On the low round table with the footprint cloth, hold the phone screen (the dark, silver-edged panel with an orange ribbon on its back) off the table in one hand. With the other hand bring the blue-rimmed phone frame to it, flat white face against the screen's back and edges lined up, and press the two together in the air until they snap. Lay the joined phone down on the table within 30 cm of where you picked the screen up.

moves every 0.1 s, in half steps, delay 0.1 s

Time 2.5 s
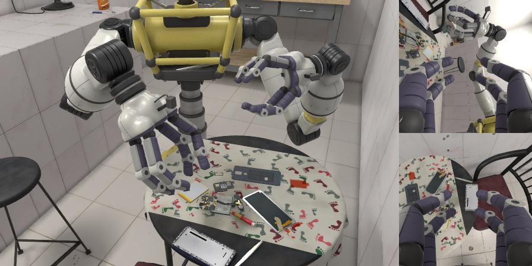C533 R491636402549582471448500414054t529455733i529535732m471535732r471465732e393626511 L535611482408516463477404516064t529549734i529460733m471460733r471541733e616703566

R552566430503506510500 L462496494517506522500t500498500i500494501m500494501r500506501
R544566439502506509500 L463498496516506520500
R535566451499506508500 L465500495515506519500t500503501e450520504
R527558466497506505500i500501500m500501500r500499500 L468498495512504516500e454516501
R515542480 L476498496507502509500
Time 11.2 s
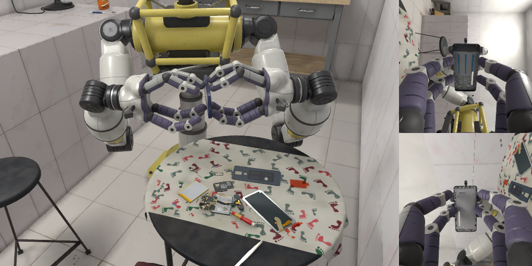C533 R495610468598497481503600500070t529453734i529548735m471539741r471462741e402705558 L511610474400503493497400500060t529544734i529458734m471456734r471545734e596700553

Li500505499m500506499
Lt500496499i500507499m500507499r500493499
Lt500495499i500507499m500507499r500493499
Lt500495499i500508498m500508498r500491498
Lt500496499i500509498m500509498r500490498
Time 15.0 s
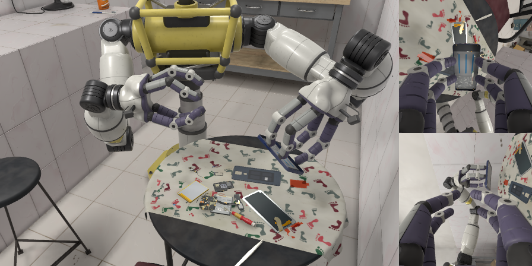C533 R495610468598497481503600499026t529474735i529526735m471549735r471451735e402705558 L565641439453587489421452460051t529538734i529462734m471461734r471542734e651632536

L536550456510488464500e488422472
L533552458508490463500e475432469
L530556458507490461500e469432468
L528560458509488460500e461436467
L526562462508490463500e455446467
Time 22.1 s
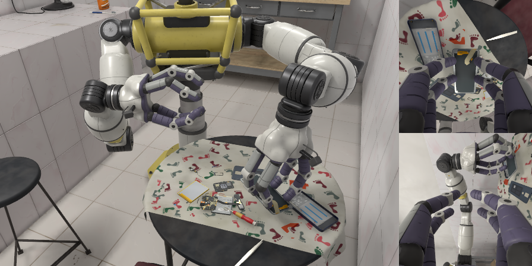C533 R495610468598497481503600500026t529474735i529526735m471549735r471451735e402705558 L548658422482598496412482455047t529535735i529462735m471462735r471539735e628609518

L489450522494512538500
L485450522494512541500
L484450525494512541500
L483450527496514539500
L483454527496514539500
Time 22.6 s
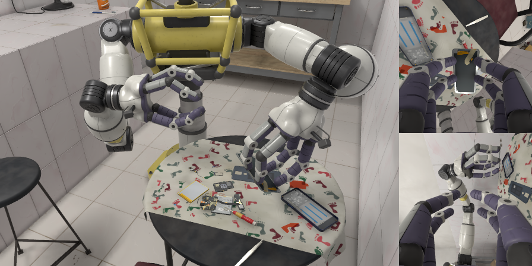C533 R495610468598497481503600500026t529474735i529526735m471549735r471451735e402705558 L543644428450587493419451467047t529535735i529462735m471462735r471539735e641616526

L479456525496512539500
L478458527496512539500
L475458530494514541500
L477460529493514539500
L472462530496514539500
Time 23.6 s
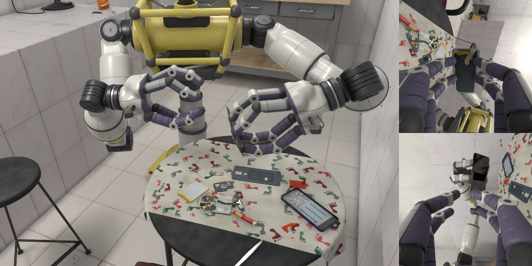C533 R495610468598497481503600500026t529474735i529526735m471549735r471451735e402705558 L527620443407537502463408492047t529535735i529462735m471462735r471539735e649641538

L460470530496514539500
L457472529496514539500
L454474529494512538500
L450478527495512532500
L453484522496508521500
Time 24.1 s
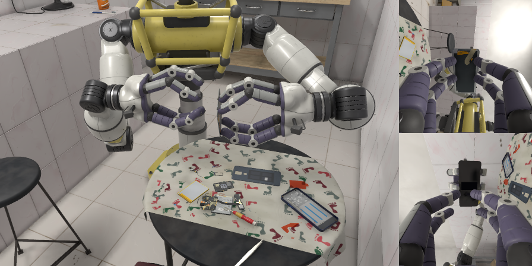C533 R495610468598497481503600500026t529474735i529526735m471549735r471451735e402705558 L515611451401508511492400500047t529535735i529462735m471462735r471539735e640658539

L463492514499504511500
L481496508
hold
hold
hold
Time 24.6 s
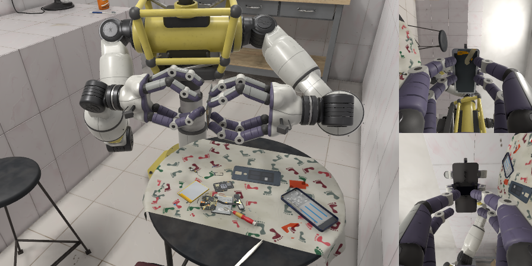C533 R495610468598497481503600499026t529474735i529526735m471549735r471451735e402705558 L511610453401503512497400501047t529535735i529462735m471462735r471538735e637661539

L481502502
L465502505502498499500
L465502505
L480500503
L488500502
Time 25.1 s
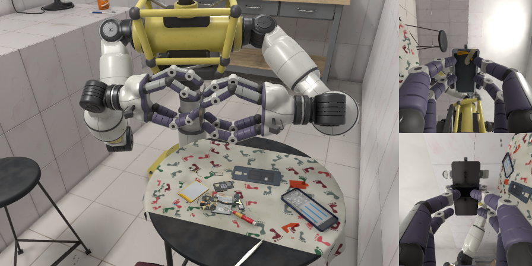C533 R495610468598497481503600500026t529474735i529526735m471549735r471451735e402705558 L505610454401504512496400500047t529535735i529462735m471462735r471538735e635661538

hold
Rt500499500 L498500501
hold
Rt500498500m500487500r500513500
Rt500498500
hold
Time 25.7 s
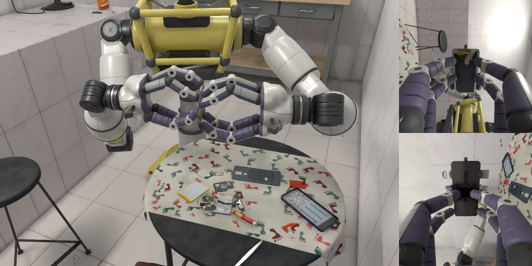C533 R495611468598497481503600500027t529473734i529526734m471543735r471458735e402705558 L504610454401503512497400500047t529535735i529462735m471462735r471538734e635661538

Rm500486498r500509499
Rt500501500m500485497r500509499
Rm500484496r500511498
Rm500482496r500514498
hold
Rm500497499r500503499
R503500500500502500500m500495497r500505497
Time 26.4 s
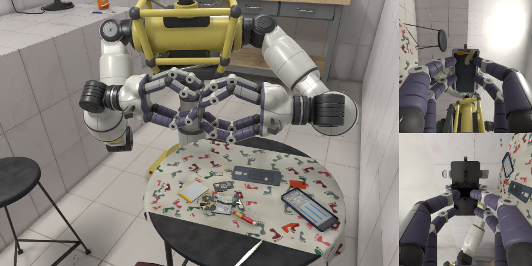C533 R494611468598497481503600499026t529474734i529526734m471539736r471461736e402705558 L505610454401503513497400500047t529535735i529462735m471462735r471538734e635661537

Rm500493496r500506496
Rm500490496r500508496
R502498499m500487496r500510497
Rm500484497r500513498 Lt500490497
Rm500485497r500514498 Lt500494498i500510497m500509497r500491497
Lt500503499i500501499m500500499r500500499
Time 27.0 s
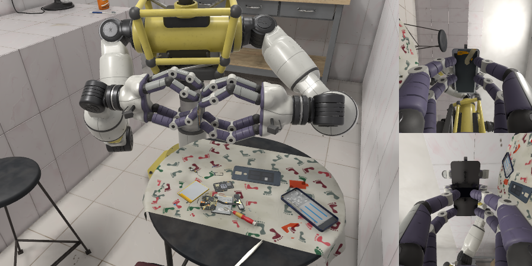C533 R495610468598497481503600499026t529474734i529526734m471540735r471461735e402705558 L504610454401503513497400500047t529535735i529462735m471462735r471538734e635661537

Lt500509500i500494500m500494500r500506500
Lt500510500i500493500m500493500r500507500
Lt500509501i500492500m500492501r500506501
Rt500501500m500495499r500503499 Lt500503500i500497500m500496500r500505501
Ri500501501m500492499r500505499 Lm500499500
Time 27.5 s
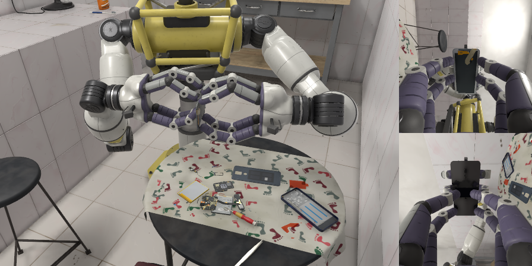C533 R495610468598497480503600499026t529474734i529525734m471539735r471462735e402705559 L504610454401503512497400500066t529546735i529454735m471455735r471545735e635661538

Rt500501501m500490498r500507498 L503502500
Rt500501501i500502501m500487497r500508497 L520502497r500501500
Rm500485496r500510496 L544504491r500499500
Rm500482495r500512495 L567508485503496490500r500498500
L579514480505492478500
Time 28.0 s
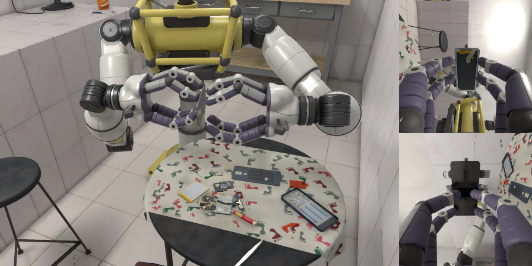C533 R495611468598497480503600500026t529475735i529527735m471538735r471461735e402705559 L512612452401505511494400499065t529545734i529455735m471455734r471546735e639660539

L579514478506490469500
L569518478507488464500
L564522477507488461500
L562522478507488461500
L560524475507486461500
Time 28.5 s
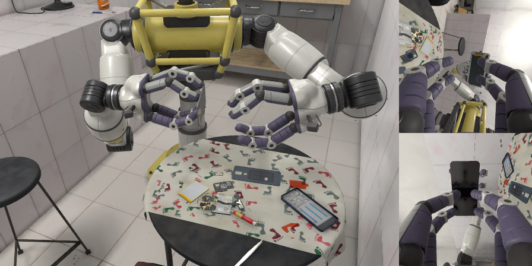C533 R495610468598497480503600499026t529475735i529527735m471538735r471460735e402705559 L531618446406534502466407490065t529545734i529455735m471455734r471545735e652643541

L557524478507486461500
L558526477507486461500
L557528475507488461500
L556532473507488461500
L551530474507486461500
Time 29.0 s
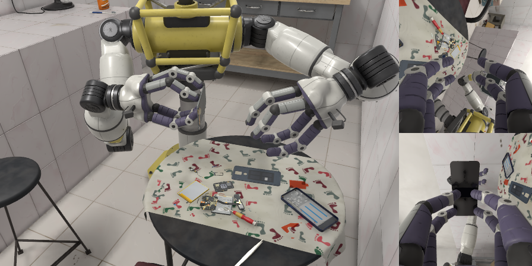C533 R495610468598497480503600500026t529475735i529527735m471538735r471460735e402705559 L547627439422563496439424478065t529545734i529455735m471455734r471545735e656627539

L551532474507486461500
L551534474507486461500
L548536474507486461500
L546536474507488461500
R500500500 L544538475507488461500
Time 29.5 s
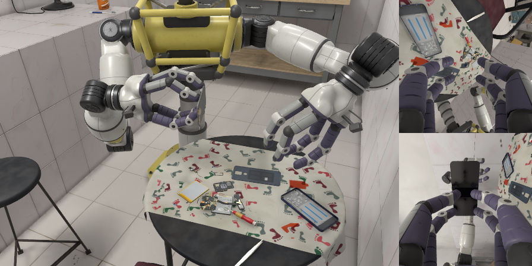C533 R495610468598497480503600499026t529475735i529527735m471538735r471460735e402705559 L562637433447585494422449464065t529545734i529455735m471455734r471545735e652616534

L546542474508486458500
L543544473506486459500
L539546472506488459500
L538550474507488461500
L534554475507488461500
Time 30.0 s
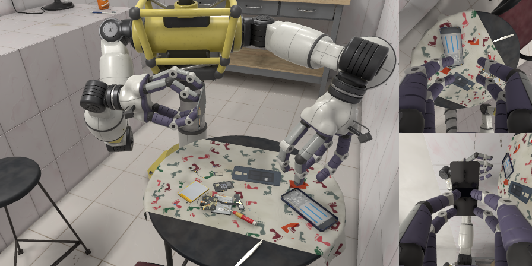C533 R495610468598497480503600499026t529475735i529527735m471538735r471460735e402705559 L575649426479598497415480452065t529545734i529455735m471455734r471545735e643608527

L531556478505490465500
L523556481505492471500e467486481
L516546488502494480500e483486491
L505532493e497490500
L499520498e505498503
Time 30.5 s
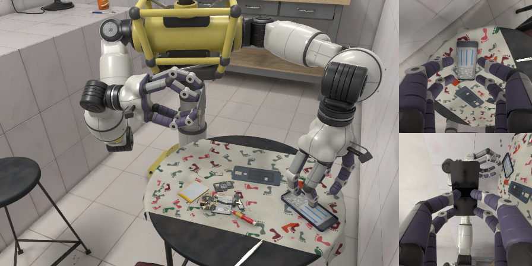C533 R495610468598497480503600499026t529475735i529527735m471538735r471460735e402704559 L582661422500600501416500445065t529545734i529455735m471455734r471545735e636604522

L497514500
hold
hold
L500498500
hold
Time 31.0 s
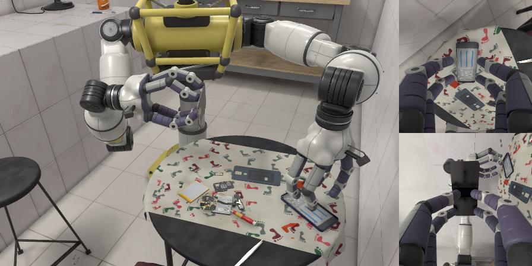C533 R495610468598497480503600499026t529475735i529527735m471538735r471460735e402705559 L582663422500600500416500446065t529545734i529455735m471455734r471545735e637604523

L500506500
L496526498
L493548495
L493554495
L496542498499502498500
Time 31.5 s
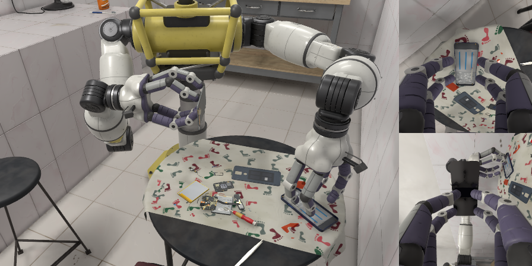C533 R495611468598497480503600500026t529475735i529527735m471538735r471460735e402705559 L581671421500600501416500446065t529545734i529455735m471455734r471545735e636608523

L499524498
L500518500
hold
hold
L500502500
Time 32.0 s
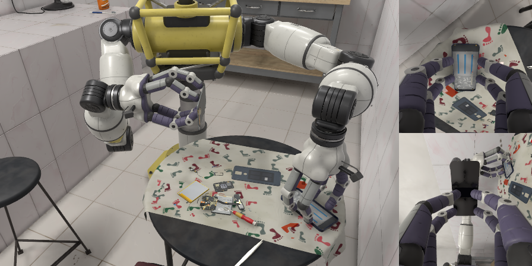C533 R495610468598497480503600499026t529475735i529527735m471538735r471460735e402705559 L581675421500600500416500446065t529545734i529455735m471455734r471545735e637610523

hold
Lt500495500i500505500m500505500
hold
Lt500500501
Lt500502500i500505500m500505500
Li500505500m500505500
Li500506500
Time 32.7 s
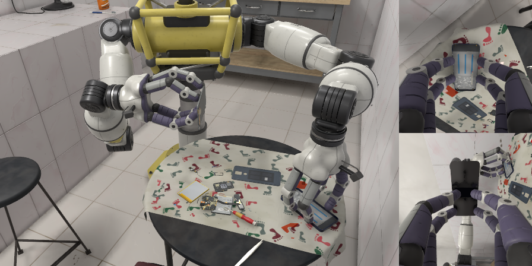C533 R495610468598497480503600499026t529475735i529527735m471538735r471460735e402705559 L581675421501600500416501446060t529545735i529459735m471459735r471546735e637610523

Li500506500m500505500
Li500506500m500506500
Li500507500
Lm500506500
Li500502500m500506500
Lt500494499i500510497m500509498r500490498
Lt500487497i500519494m500518494r500481495
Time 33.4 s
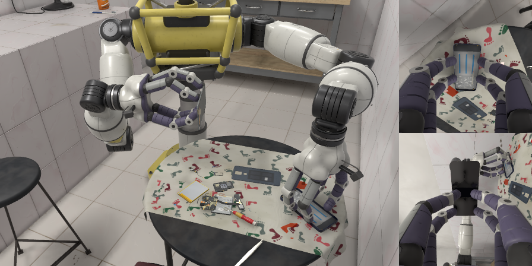C533 R495610468598497480503600499026t529475735i529527735m471538735r471460735e402705559 L581674421501600500416501446056t529545735i529463736m471462735r471546735e636610523

Lt500482495i500527491m500526491r500473493
Li500526491r500474493
hold
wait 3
L498484501
L495460504500500503500
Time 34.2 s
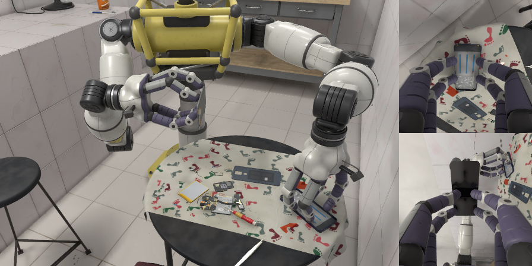C533 R495610468598497480503600499026t529475735i529527735m471538735r471460735e402705559 L581674421500600500416500446050t529540734i529464735m471464735r471544735e637609523

L489430509497502510500
L483416514495506519500
L478422517495510529500
L475434520495512535500
L472442522494514538500
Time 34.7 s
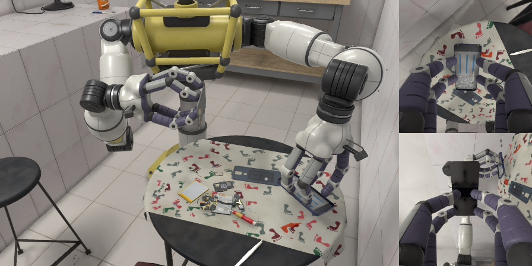C533 R495610468598497480503600499026t529475735i529527735m471538735r471460735e402705559 L576657424485599497414486451050t529540734i529464735m471464735r471544735e644606527

L469440525494514541500
L466444525494514541500
L464450526494514541500
L460452527496514539500
L458454528496512539500
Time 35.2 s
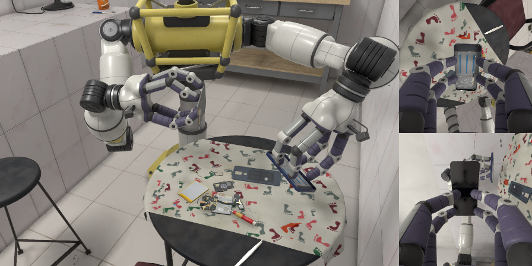C533 R495610468598497480503600500026t529475735i529527735m471538735r471460735e402705559 L566642430454588494418455464050t529540734i529464735m471464735r471544735e654612535

L454456529494514541500
L454460529494514541500
L451460529494514541500
L451462529496514539500
L451464529494514541500
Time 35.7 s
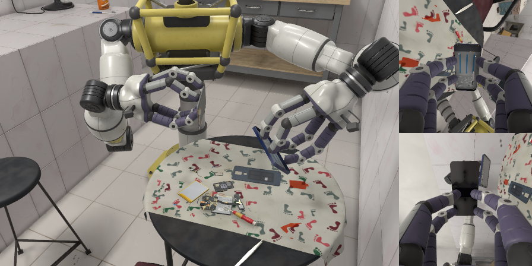C533 R495610468598497480503600500026t529475735i529527735m471538735r471460735e402705559 L553629438427568496434428477050t529540734i529464735m471464735r471544735e658622540

L448466528494514541500
L447470530494514541500
L444470529494514541500
L443472528494514541500
L440474527494516541500
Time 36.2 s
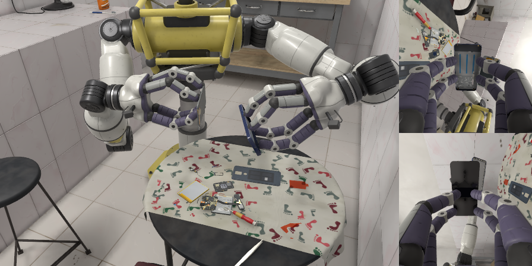C533 R495610468598497480503600500026t529475735i529527735m471538735r471460735e402705559 L538619446409541502459409489050t529540734i529464735m471464735r471544735e657636543

L437476527494516541500
L437480527496514539500
L432482527495512535500
L430484525495510529500e458556492
L441488519498506520500e468538492
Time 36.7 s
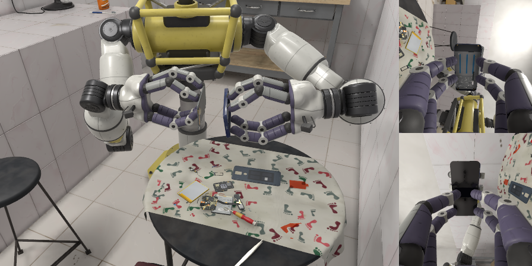C533 R495610468598497480503600500026t529475735i529527735m471538735r471460735e402705559 L522612453401511512488401498050t529540734i529464735m471464735r471544735e647652541

L459494512500504510500e481520495
L481498505
hold
hold
hold
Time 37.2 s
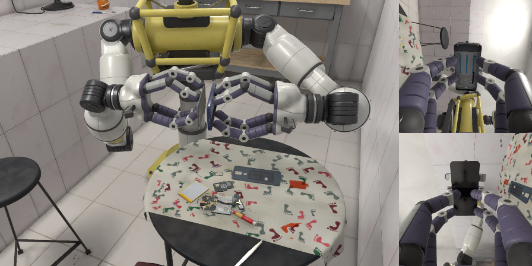C533 R495610468598497480503600499026t529475735i529527735m471538735r471460735e402705558 L514611456401505514495400498050t529540734i529464735m471464735r471544735e644655541

L483500501
L468498502
L465498505
L478498505
R504500499500496500500 L487502503
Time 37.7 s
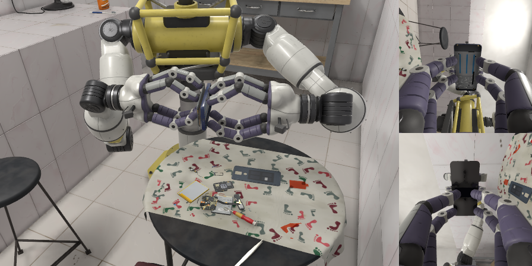C533 R495610468598497480503600499026t529475735i529527735m471538735r471460735e402705559 L509610456401505514495400498050t529540734i529464735m471464735r471544735e642655539

R506500498500492500500 L488502502
R512500496500492500500t500498499i500499499m500498499r500505500 L486502501
R517498496500492500500t500497499i500498499m500496498r500508500 L480500503
R526498497500492500500t500497499i500497499m500495497r500512499 L474502506
R530500496498492501500t500496501i500497500m500493497r500513499 L467502506500500500500
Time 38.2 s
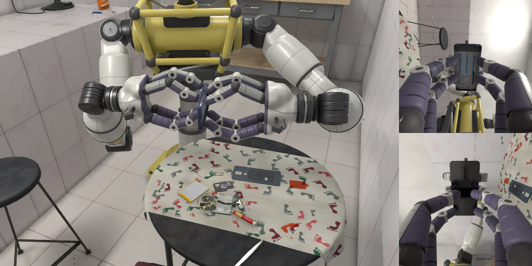C533 R495610468599496484504600500025t529475733i529526733m471538735r471461735e402703556 L508610456401504514495400498050t529540734i529464735m471464735r471545734e641656539

R533500497498492501500t500496503i500498503m500492497r500515498 L463504509
R537500498t500496505i500497503m500490498r500516497 L462504510
L462504513
Rt500500501i500506503m500497500r500504497
Rt500499501i500512504m500495501r500503497
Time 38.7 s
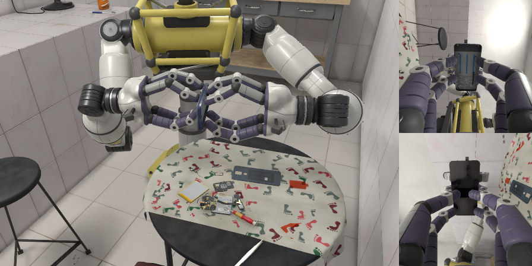C533 R495610467599495485505600499020t529475734i529520733m471538734r471462737e402703557 L508610455401503514497400498050t529541734i529465735m471464734r471545734e641656539

Ri500517505m500493501r500501497
Rt500498502i500519505m500508501r500492499
R537500498t500496503m500512500r500488500
Rt500494504i500518505m500509498r500486501
Rt500489505i500515504m500509498r500495501
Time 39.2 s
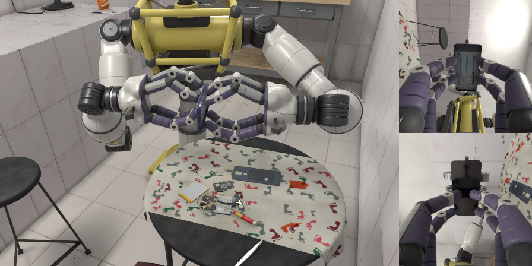C533 R495610467599496485504600499021t530479733i529525733m471543735r471453735e402703556 L507611455401504515496400499050t529540734i529464735m471463734r471545734e641656538

R537504498501490502500t500485506i500512504m500507499r500502501 L462500513
Rt500482506i500509504m500502500
hold
hold
hold
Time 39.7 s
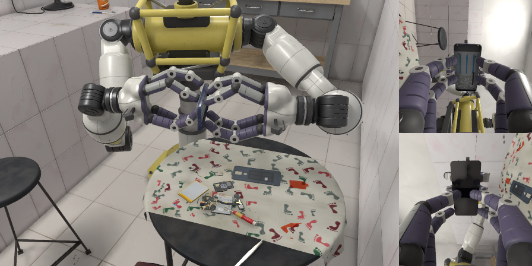C533 R495610467599495485505600499022t529476734i529523732m471551734r471453736e402703557 L507610455401502514497400498050t529540733i529464735m471463734r471545733e641657539

hold
R528500503501494504500t500499501i500502502m500499501e514486486 L472502510
R519500505501498504500t500500501i500501501m500499500 L482502509
R511500507501500504500t500499500i500501500m500501500r500499500 L492500506
R499502506500500503500t500496500i500503500m500504500r500496500 L504500502
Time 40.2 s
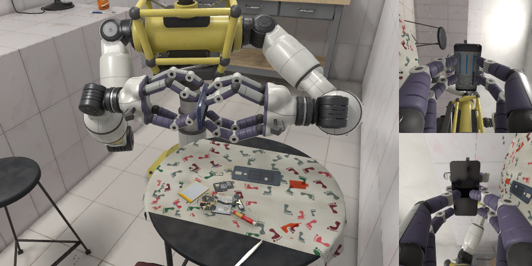C533 R495610468598495482505600499022t529476734i529523732m471550734r471453736e403704558 L507611456401503515497400498050t529540734i529464735m471463734r471545734e641657539

R488502504t500493500i500505500m500507500r500494500 L523500497
R474502503t500474500i500524501m500517500r500485499 L544502491499498496500
R461500503501498502500t500470501i500531502m500521501r500483499 L564506484501496489500
R455502505m500514501r500489499e477500500 L573512480504492479500
R455502508i500515501m500504500r500499499e480502503 L574514477506490472500
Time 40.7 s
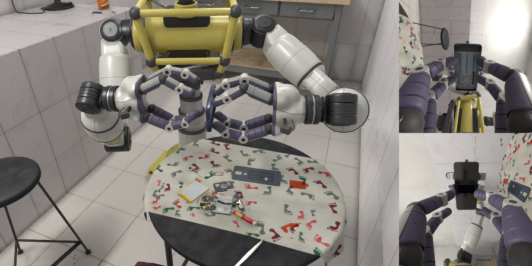C533 R489611469598496482504600500074t529448734i529548734m471568735r471438735e398705559 L517612454401508512491400497050t529541734i529465735m471464735r471545734e648652541

R462502507m500495500r500506500e481502502 L567518475508488465500
R475502504m500492500r500506500 L558522477508488463500
R491500502m500490500r500504500 L557520478507486464500
Ri500501500m500491500 L555522476507486464500
L554524475506488462500
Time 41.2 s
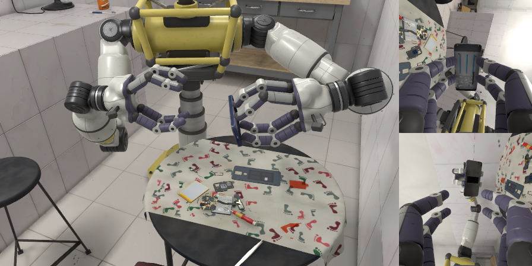C533 R482611470598497482503600500089t529442735i529557734m471562735r471442735e395705559 L534619447407536503464408488050t529541734i529465735m471464735r471545734e657635543

L552526476506488462500
L552528476507486464500
L551532474507486464500
L548532474506488462500
L546532474506488462500
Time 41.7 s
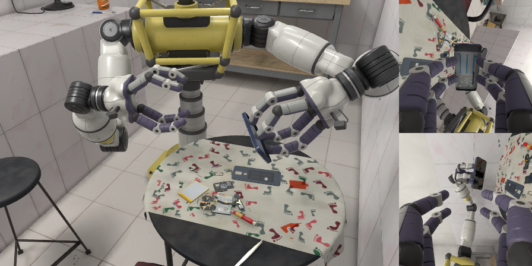C533 R483611470598497483503600500089t529442735i529557734m471558735r471442735e395705559 L549628441423563497439424476050t529541734i529465735m471464735r471545734e659622540

L544534475507486464500
L542536476507486464500
L541540475506488462500
L540540476506488462500
L537542476506488462500
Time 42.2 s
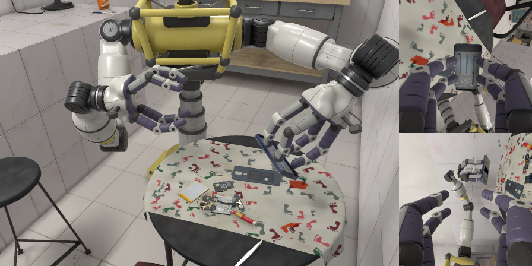C533 R483611470598497483503600500089t529442735i529557734m471558735r471442735e395705559 L562638434447584495422449464050t529541734i529465735m471464735r471545734e654612535

L537544476507488464500
L532546477507488464500
L531552478506488462500
L528554478506488462500
L527556479506488462500
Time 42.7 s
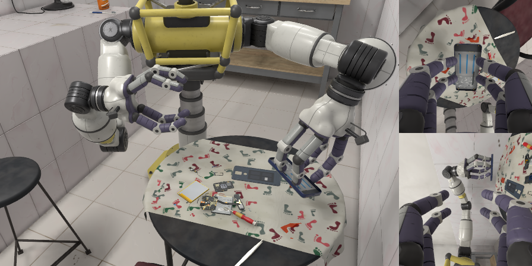C533 R483611470598497483503600500089t529442735i529557734m471558735r471442735e395705559 L573651428476597497415478452050t529541734i529465735m471464735r471545734e645606528

L523560481505488465500
L520570484503490472500
L519576485502494483500
L513568490501498492500
L506546495
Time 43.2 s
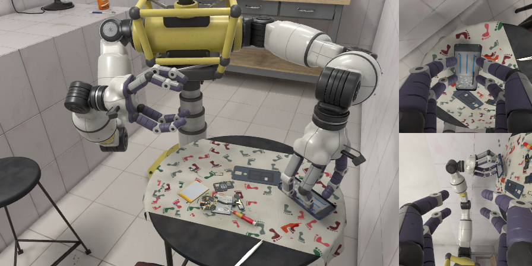C533 R483611470598497483503600500089t529442735i529557734m471558735r471442735e395705559 L581669423499600501417500444050t529541734i529465735m471464735r471545734e638608523

L500522500
L498514501
L498510501
hold
L500500500
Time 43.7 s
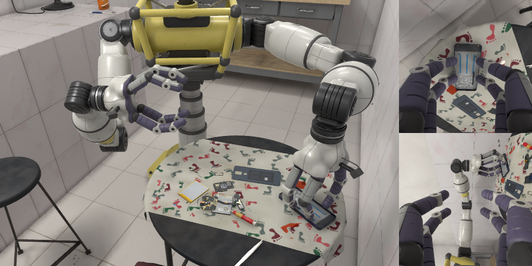C533 R482611470598497483503600500089t529442735i529557734m471558735r471442735e395705559 L581674423500600500417500444050t529541734i529465735m471464735r471545734e639610524

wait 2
Lt500486496i500525492m500524492r500474493
Lt500490497i500517494m500516494r500480495
Lt500499499i500501498m500502498r500492498
Lt500504501i500491500m500492500r500499500
Lt500505501i500489500m500490500r500501500
